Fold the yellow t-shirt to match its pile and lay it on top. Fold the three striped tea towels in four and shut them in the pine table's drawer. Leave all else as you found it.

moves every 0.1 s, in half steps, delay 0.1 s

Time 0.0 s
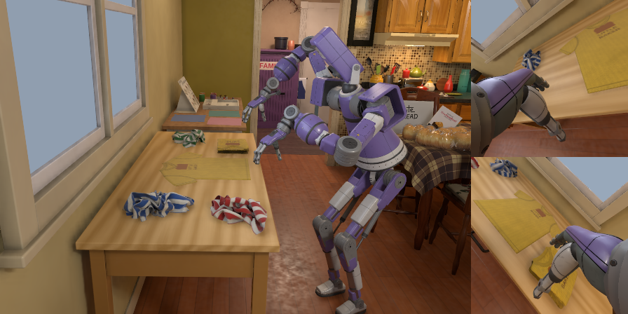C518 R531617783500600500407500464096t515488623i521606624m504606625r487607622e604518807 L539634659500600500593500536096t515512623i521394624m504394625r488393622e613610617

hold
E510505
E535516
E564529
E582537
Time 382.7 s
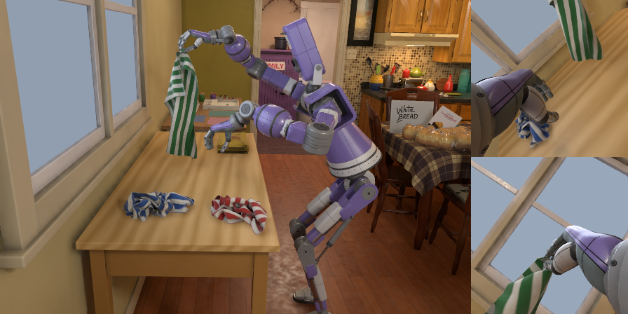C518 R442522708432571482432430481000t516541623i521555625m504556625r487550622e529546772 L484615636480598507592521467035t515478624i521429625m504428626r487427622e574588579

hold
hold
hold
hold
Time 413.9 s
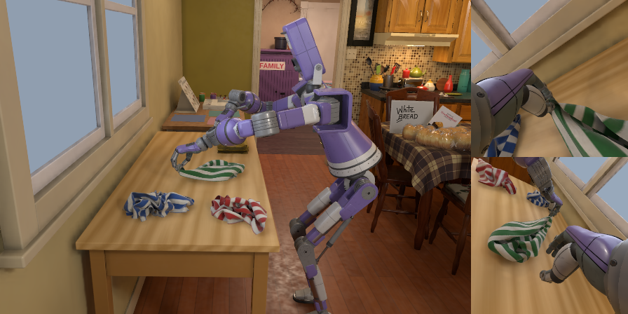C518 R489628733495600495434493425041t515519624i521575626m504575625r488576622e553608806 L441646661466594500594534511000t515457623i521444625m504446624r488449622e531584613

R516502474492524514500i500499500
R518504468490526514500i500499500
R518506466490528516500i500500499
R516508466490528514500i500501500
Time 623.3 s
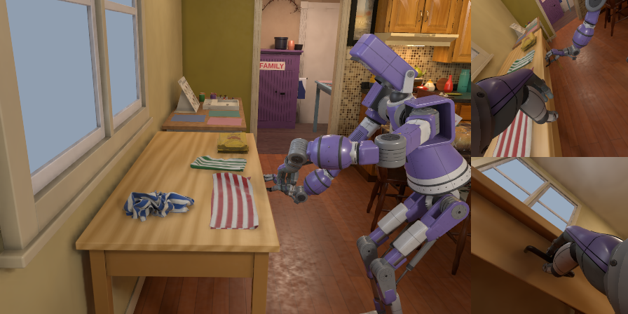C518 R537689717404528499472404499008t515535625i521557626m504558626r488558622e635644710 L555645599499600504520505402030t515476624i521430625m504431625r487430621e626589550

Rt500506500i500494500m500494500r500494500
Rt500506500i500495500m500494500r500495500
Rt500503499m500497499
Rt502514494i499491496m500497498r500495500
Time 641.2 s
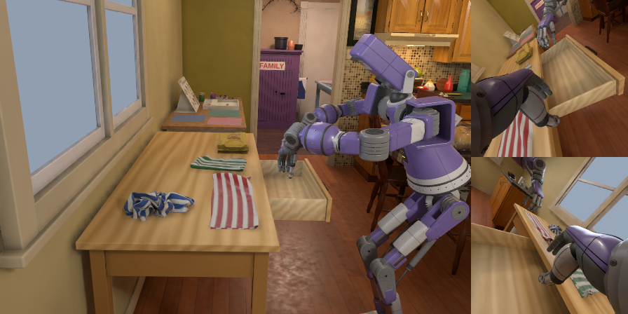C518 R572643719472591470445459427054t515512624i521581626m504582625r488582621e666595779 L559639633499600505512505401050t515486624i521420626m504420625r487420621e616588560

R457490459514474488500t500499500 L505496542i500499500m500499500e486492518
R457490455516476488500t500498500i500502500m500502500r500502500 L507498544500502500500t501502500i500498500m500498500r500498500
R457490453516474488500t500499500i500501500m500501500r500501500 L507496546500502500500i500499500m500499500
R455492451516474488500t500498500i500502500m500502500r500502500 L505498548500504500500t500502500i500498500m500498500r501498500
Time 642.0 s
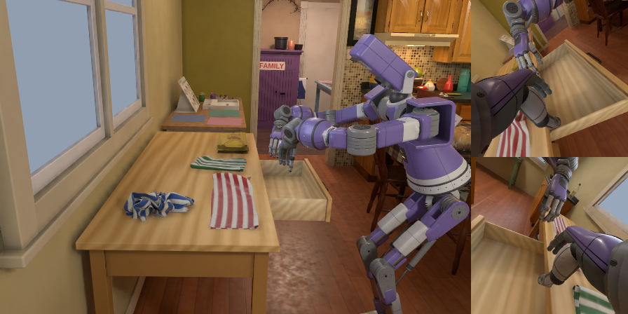C518 R553641697496599486475485404061t514508624i521585626m504585625r487586621e624609753 L562638655500600505508505400059t515490624i521416626m504416625r488416621e608587572

R443500421510476498500i500501500m500501500r500501500 L507506564t500501500i500499500m500499500r500499500e481498544
R443500417510478500500t500497500i500502500m500503500r500502500 L509508566502502500500t500504500i500496500m500497500r500496500e481498546
R447500419510478500500t500499500m500501500 L505508562502502502500t500501500i500499500m500499500r500499500e483498546
R455500431508482500500t500498500i500502500m500502500r500502500 L505508554500502500500t500503500i500497500m500497500r500497500
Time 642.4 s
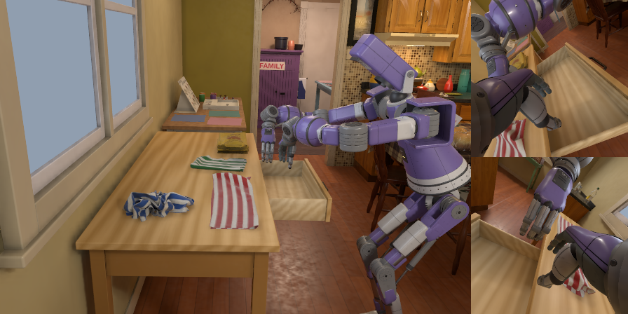C518 R541641681500600492492492401065t515507624i521587626m504587625r487587621e608604733 L563640669500600505506505400064t515493624i521414626m504414625r488413621e604587582

R465498445506486500500 L505504542500502500500
R481500470 L504504526
R492500488
hold
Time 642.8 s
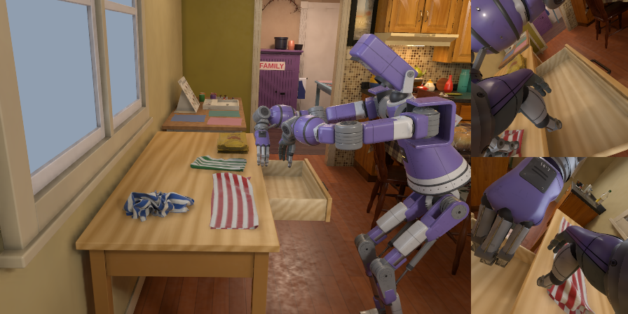C518 R537641674501600495498495400067t515506624i521588626m504588625r487589621e603599721 L564641675500600505505505400067t515494624i521412626m504412625r488411621e603587587

R498500502500500500500
R500500500
hold
B502502500
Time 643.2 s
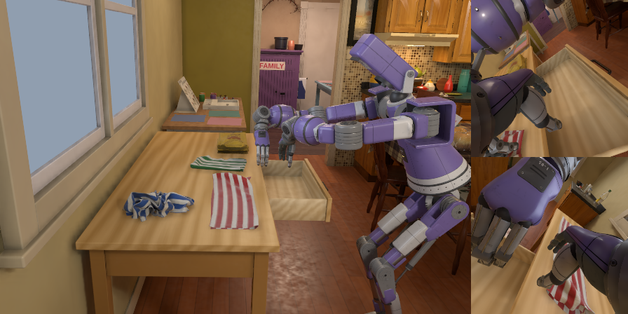C518 R537641674500600495498495400067t515506624i521588626m504588625r487589621e603599721 L564641675500600505505505400067t515494624i521412626m504412625r488411621e603587587

B506506500
B511512500
B517518500
B523524500
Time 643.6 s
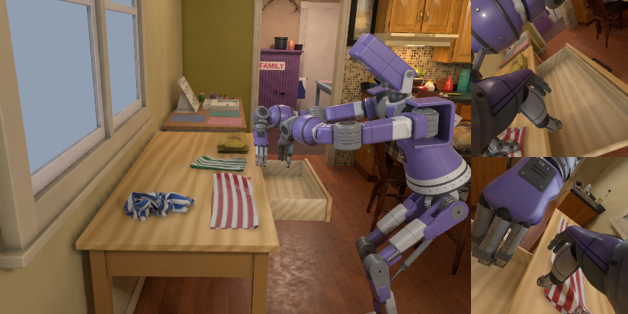C518 R533641670500600495498495400067t515506624i521588626m504588625r487589621e599599716 L560640670500600505505505400067t515494624i521412626m504412625r488411621e599587582

B527528500
B531532500
B533535500
B535537500
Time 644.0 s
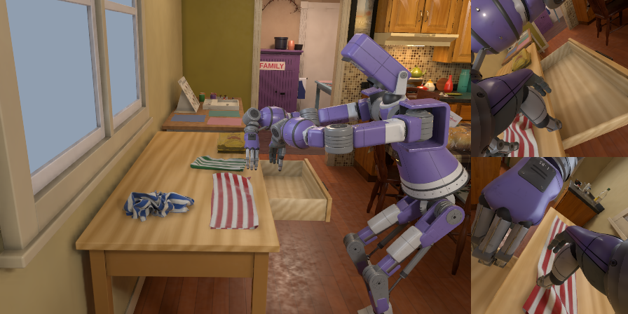C518 R521641657500600495498495400067t515506624i521588626m504588625r487589621e587599704 L548640658500600505505505400067t515494624i521412626m504412625r488411621e587587570

B536538500
B537538500
B536538500
B534536500
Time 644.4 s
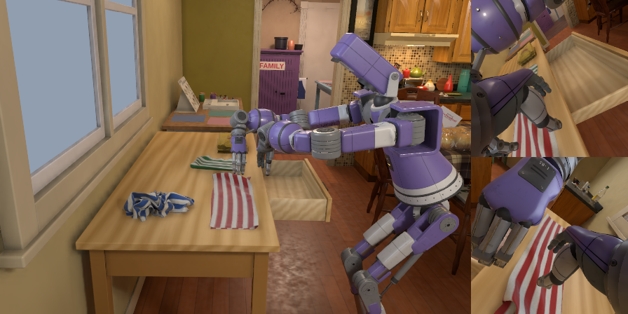C518 R508641643500600495498495400067t515506624i521588626m504588625r487589621e576599692 L535640644500600505505505400067t515494624i521412626m504412625r488411621e576587558

B532533500
B528529500
R500500502 B524525500
B519520500
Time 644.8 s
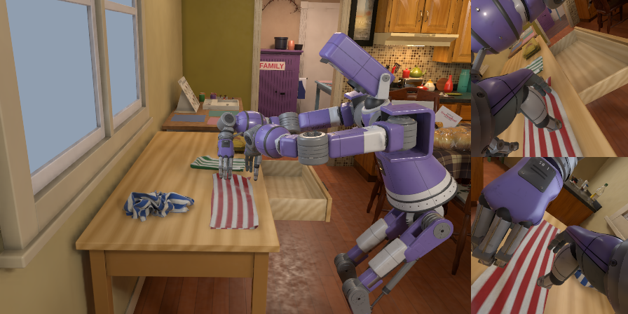C518 R494641628501600495498495400067t515506624i521588626m504588625r487589621e561599675 L522641629500600505505505400067t515494624i521412626m504412625r488411621e561587541

B514515500
B508509500
hold
hold
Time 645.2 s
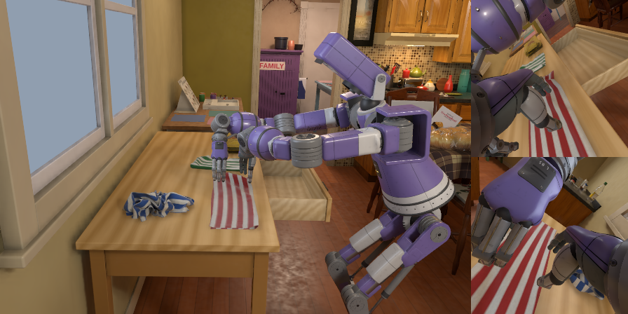C518 R490641623501600495498495400067t515506624i521588626m504588625r487589621e557599671 L518641624500600505505505400067t515494624i521412626m504412625r488411621e557587537

hold
hold
hold
R498514500 L498514500
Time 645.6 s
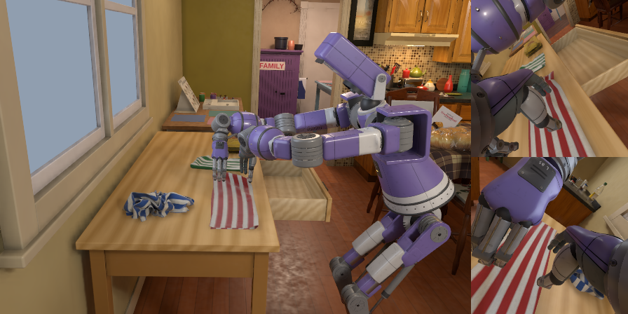C518 R491641624500600495498495400067t515506624i521588626m504588625r487589621e557599671 L518641625500600505505505400067t515494624i521412626m504412625r488411621e557587537

R496530500 L496532500
R494552500 L492552498
R492562500 L490564496
R494560500 L492560498
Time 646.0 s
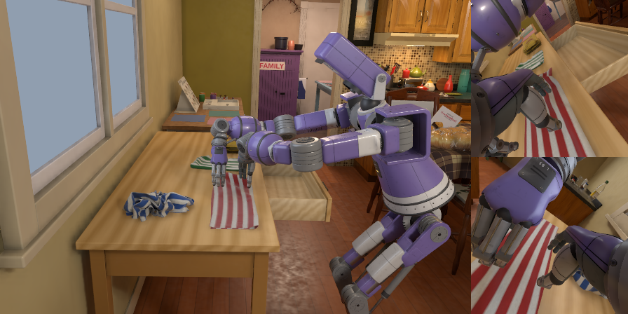C518 R490650624501600495498495400067t515506624i521588626m504588625r487589621e557601667 L517650624500600505506505400067t515494624i521412626m504412625r488411621e557593538

R496542500 L496544500
R498522500 L498520500
hold
hold
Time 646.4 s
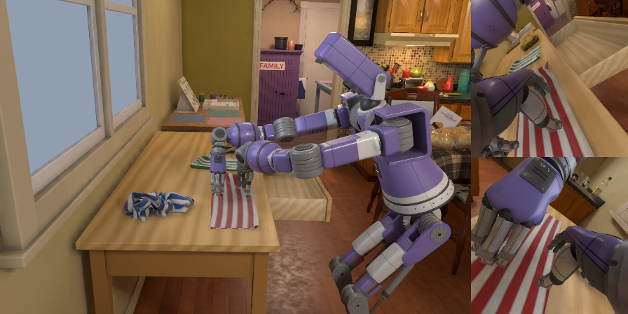C518 R489656624501600495498495400067t515506624i521588626m504588625r487589621e557602664 L516656624500600505505505400067t515494624i521412626m504412625r488411621e558596539

L500500500
R500502500 L500502500
R500512500 L500514500
R500524500 L500528500
R500532500 L500536502
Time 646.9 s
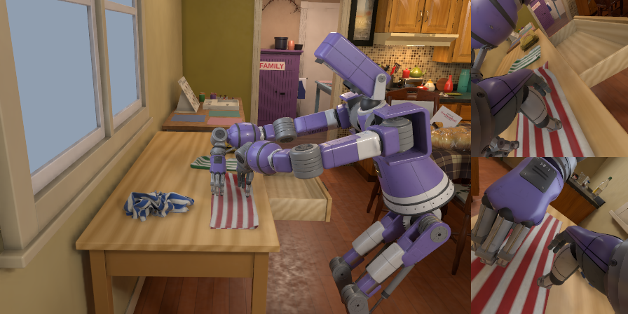C518 R489657624500600495498495400067t515506624i521588626m504588625r487589621e557602664 L516657624500600505506505400067t515494624i521412626m504412625r488411621e558597540

R500532500 L500536502
R500524502 L500526500
R500512500 L500516500
R500510502 L500514498
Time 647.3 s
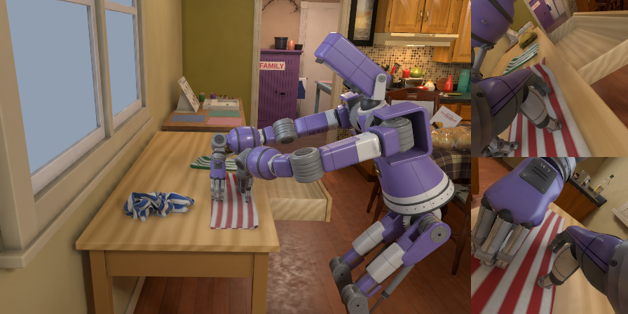C518 R489662624500600495498495400068t515505624i521588626m504588625r487589621e556603660 L516662625500600505506505400068t515495624i521412626m504412625r488411621e559600541

R498510502 L500512498
L500510498
R500508502 L500508498
Lt501499500
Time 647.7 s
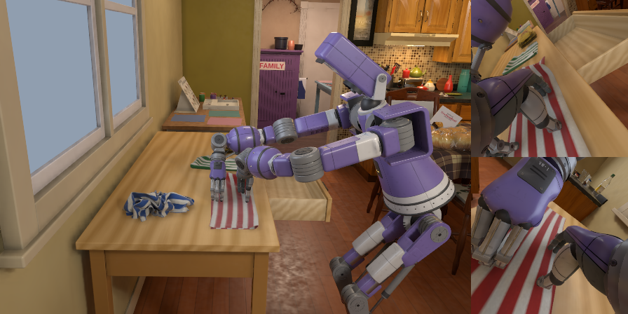C518 R489662624500600496498496400068t516505624i521588626m504588625r487589621e556602659 L516662625500600504506504400068t515495624i521412626m504412625r488411621e559600542

R500506502t499503500i500498500m500498500r500498500 Lt501497500i500502500m500502500r500502500
Rt500505500i500499500m500499500r500494500 Lt501494500m500501500r500506500
Rt500511500i500495500m500497500 Lt501487500i500506500m500503500
Rt500503500i500499500m500499500r500498500 Lt501480499i499509499m500505499r500505500
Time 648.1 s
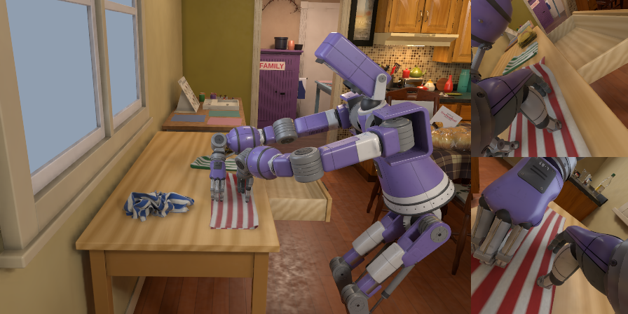C518 R489662624500600496498496400066t516506624i521587626m504587625r487587621e556602659 L516662624500600504506504400067t515495624i521413626m504413625r488413621e559600541

Rt500509500i500497500m500498500r500497500 Lt501480499i499509500m500506500r500503500
Rt500502500m500498500r500501500 Lt501483498i500508499m500507499r500505500
Rt500505500i500498500m500499500r500497500 Lt501491499i500505500m500506500r500506500
Rt500512500i500495500m500497500r500497500 Lt500498500i500502500m500503500r500503500
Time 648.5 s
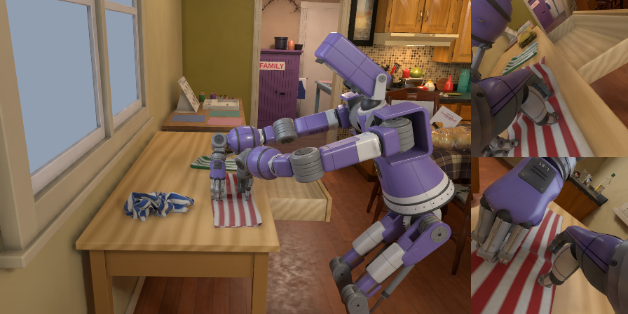C518 R489662624500600496498496400060t515509624i521584626m504585625r487583621e556602659 L516662624500600505505505400039t515476623i521424625m504420625r488420621e559600541

Rt500501500i499500500m500499500r500498500 Lt500507501i500497500m500499500r500499500
Rt500508500i500496500m500497500r500497500 Lt500512501i500495500m500497500r500496500
Rt499500500i500500499r500501500 Lt500513501i500495500
Rt500505500i500497500r500496500 Lt500514501
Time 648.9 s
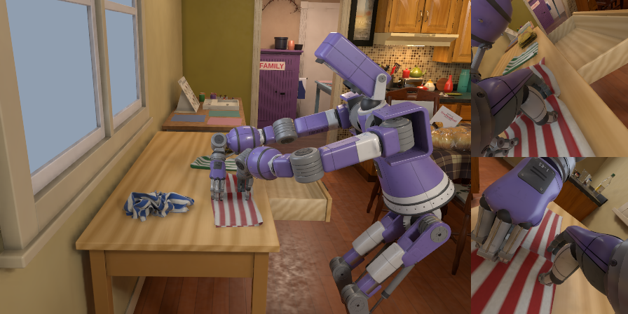C518 R489662624500600496498496400054t515512624i521581626m504583625r487580621e556602659 L516662625500600505505505400043t515479623i521421625m504420625r488420621e559600541

Rt499500500i500501500m500499500r500502500 Lt500512501
Lt500511501
Rt500503500i500499500m500497500r500501500 L500510496t500504501i500502500m500502500r500502500
Rt500505500i500497500m500499500r500495500 L500510496t501494500i500503500m500501500r500505500
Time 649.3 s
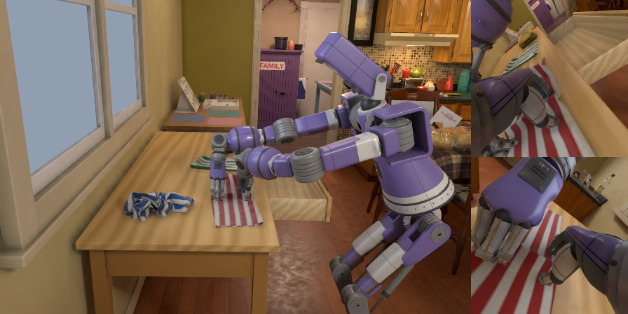C518 R489662624500600496498496400054t515512624i521580625m504581625r487581621e556602659 L516662625500600505505505400053t514487624i521419625m504419625r488419621e559600541

Rt500503500i500498500m500498500r500498500 Lt501498500i500502500r500502500
Rt500506500i500498500r500495500 L500508498t501495500i500502500m500501500r500505500
Rt501512499i500495499m500496499 Lt501490499i500505500m500503500
Rt500505500i500498500m500497500r500499500 Lt500498500i500502500r500501500
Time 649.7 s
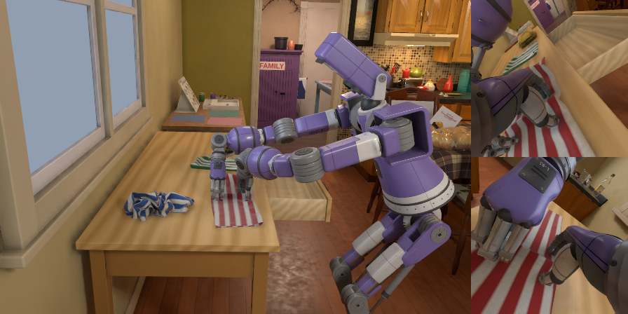C518 R489662624500600496498496400050t515513624i521578625m504579625r487576622e556602659 L516662624500600505506505400048t515485624i521422625m504421625r488423621e559600541

Rt500506500i500497500m500498500r500496500 Lt501495500i500503500m500501500r500502500
Rt500499500i500501500r500502500 Lt501490499i500506499m500503500r500503500
Rt500501500i500498500m500498500r500499500 L500508500t501485498i500509499m500504500r500504500
R500508500t500502500i500499500m500499500r500497500 Lt501484498i500508499m500505500r500503500
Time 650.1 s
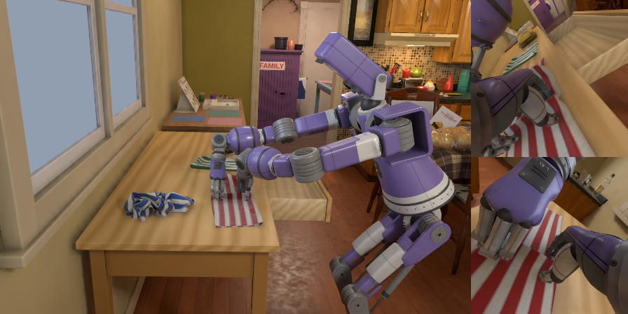C518 R489662624500600496498496400043t515518624i521575625m504576625r487574622e556602659 L516662624500600505506505400040t515480624i521426625m504423625r488426621e559600541

Rt500508500i500496500m500498500 Lt501488498i500507499m500505499r500504500
Rt500501500i500500501m500499500r500499500 Lt501496500i500504500m500504500r500505500
R502506498t500507500i500497500m500498500r500497500 L500506500t500501501i500502500r500505500
R502506498t500513498i500493499m500495499r500497500 Lt500504502r500505500
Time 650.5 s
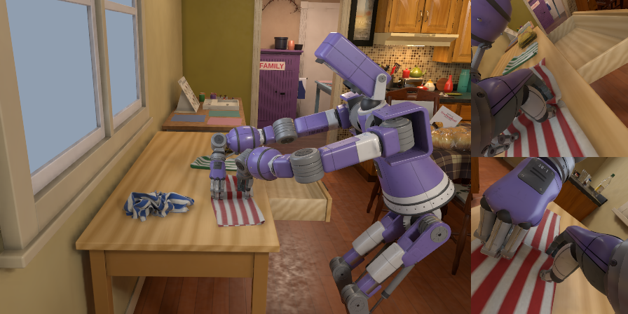C518 R489662624500600496498496400039t516520624i521573626m504574625r487572622e556602659 L516663625500600505505505400019t516466622i520434624m504430624r488432621e559601541

Ri500492498r500496500 L500508498t500504501m500502500
Rt500508499i500495499r500496500 Lt500505501r500503500
Rm500498500 Li500500501
R500506500t500498501i500501501r500499500 Lt499506502i500498501m500500501r500499500
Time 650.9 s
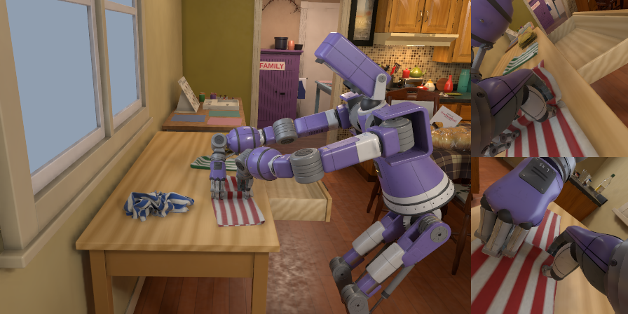C518 R489662624500600495498495400023t515530623i521566624m504570624r488568622e556603660 L516663625500600505505505400018t516466622i520435624m504431625r488435622e559601541

Rt500495501i500504501m500501501r500503500 Lt499509502i501496501m500498501r500495500
Rt500492502i500505501m500502501r500505500 Lt499510502i501494500r500493500
R500508500 L500510498t500511502m500497500r500494500
Rt499491501 Lt500512502i500496500
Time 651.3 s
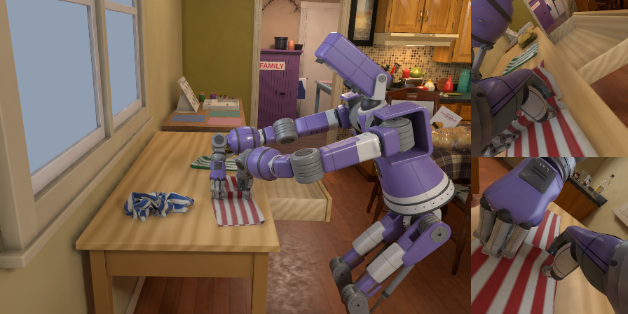C518 R489662624500600495498495400025t515529623i521569625m504570625r488569622e556602659 L516663625500600506505506400022t515468623i521432625m504431625r488432622e559601541

Rt499495501i500499500m500499500r500499500 Li500501500m500501500r500501500
Rt499495501i500498500m500498500 Lt500506502i500499500m501500500
R500508504t500501501m500499500r500495500 L500508496t501497501i500503500m500502500r500505500
Rt500507499i500495499m500498499r500495500 Lt501490498i499506499m500503499
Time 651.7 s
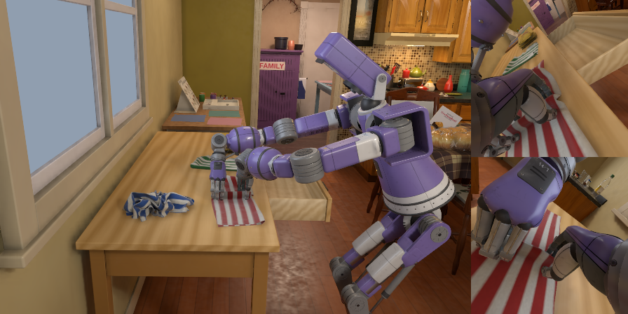C518 R489662624500600495498495400027t515528623i521569625m504570625r488570622e556602659 L516662625500600505505505400026t515471623i521429625m504430625r488430622e559601541

Rt501513497i500492498m500496499 Lt502487497i499508499m500505499
Rt501514496i500491498m500495499r500497500 Lt501488496i500508498m500505498r500503500
Rr500498500 Lm500504499
Rt501507498i500495499m500496499r500497500 L500506498t500495499i500505499m500503500r500503500
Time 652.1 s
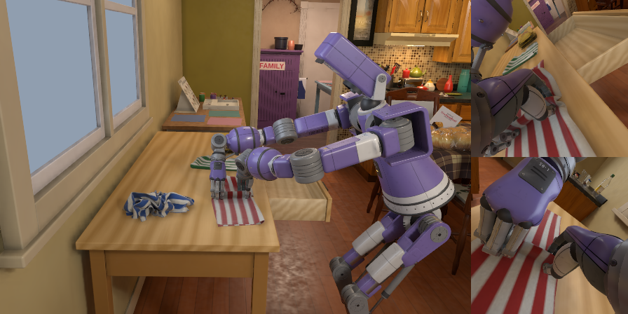C518 R489663624500600495498495400012t516538621i521563624m504567624r488565622e556602659 L516663625500600505505505400010t516459621i521435624m504434624r488434622e559601541

Rt500504499i500496499 L500506498
R500506502t500504499m500497500r500497500 L500508498m500502500r500502500
Rt500504499i500496499 Lt500496499i500504499m500503500r500503500
R500508500m500498500 Lt500498500i500503500
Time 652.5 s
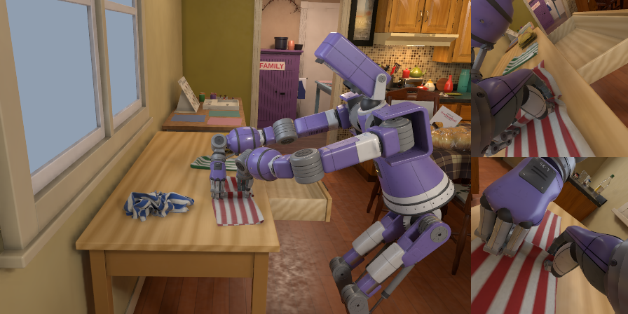C518 R489663624500600495498495400005t516542620i521560624m504563624r488562622e556602659 L516663625500600506505506400005t516457621i521438624m504436624r488437622e559601541

Rm500498500r500498500 Lt500499500m500502500
Rt500501500i500498500 Lt500501501i500502500r500502500
Rt500502500i500497500 Lt500500501i500502500r500502500
Rt500505499i499496499m500497500 Lt501495499i500505499m500503500
Rt500506499i499495499r500499500 Lt501493498i500506499m500504500r500502499
Rt500507498m500497500r500498500 Lt501493497m500504499r500503499
Ri500494499 Lt501492497i500506498m500504499
R500508502t500508497i500494498m500496499r500498500 Li500506498m500504499r500503500
hold
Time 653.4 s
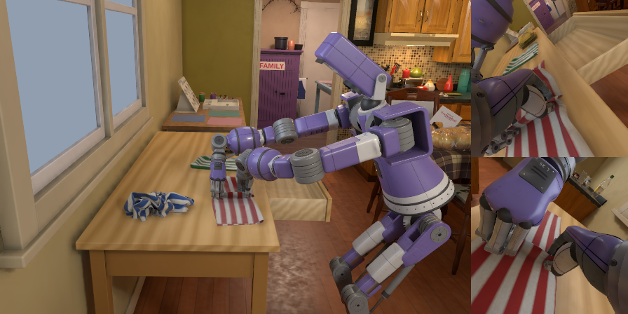C518 R489663624500600494498494400003t516542622i521559624m504560624r487558622e556602659 L516663625500600506505506400002t516456621i521440624m504439624r487440622e559601541

Ri500494498r500498500
hold
L500508498
hold
hold
Li499506498
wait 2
R500496502 L500496496
R500480502 L500482496
R500460502 L500462498
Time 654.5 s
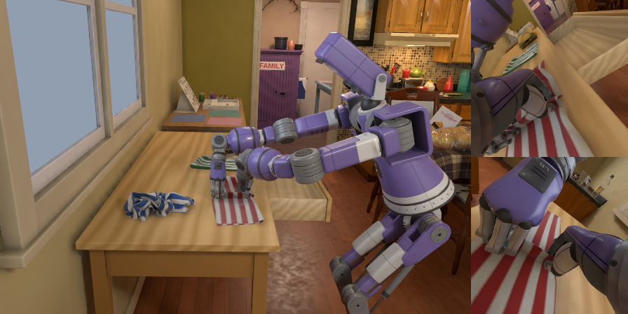C518 R489662624500600495498495400003t516542621i521559624m504560624r487557622e556603660 L516663625500600505505506400002t515456621i520440624m504440624r487441622e559601541

R504444502i500494498 L504446498498502500500t501492497r500502499
R504438502500502502500t501508497 L504438498
R504438500 L502438500i500506498m500502499
R504438500500500500500 L502436500e494462492
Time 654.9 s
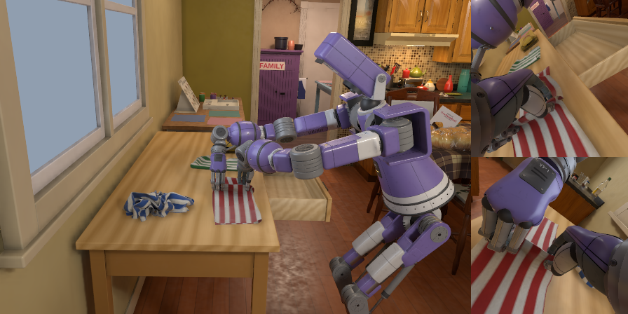C518 R489651624499600495497495400002t516542621i521558624m504560624r487557622e557602668 L516651624500600504505504400001t516456622i520440624m504441624r487442622e558594538

R502438500 L504438500e494460492
R504438500m500497499 L504438500e496464492
R504440500 L504440500e498468494
R504438500 L504438500e498468496
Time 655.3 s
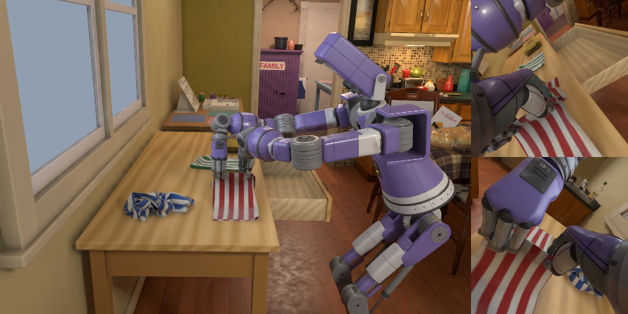C518 R490640624500600495498495400002t516542621i521558624m504560624r487557622e557599670 L517640624500600504505504400001t516456622i520440624m504441624r487442622e557588537

R506438498i499493498 L506438500e498466496
R508440498 L506440500
R506438500 L506436502
R508438502t501509497r500499500 L508438502
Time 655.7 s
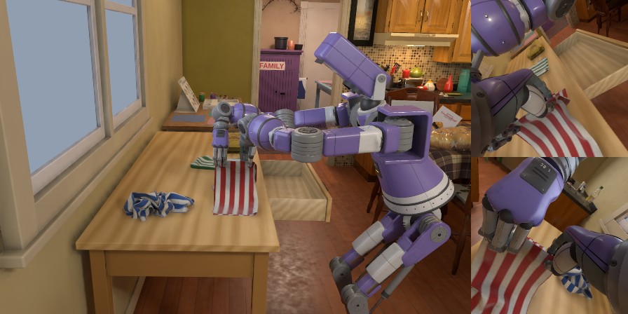C518 R491627624499600495498495400002t516542622i521558624m504559624r487557622e556594672 L518627624500600504505504400001t516456622i520440624m504441624r487442621e557582536

R508440500 L508440500
R508440500 L508440500
R510438498e498466506 L510438500e502462498
R512438498 L512438502
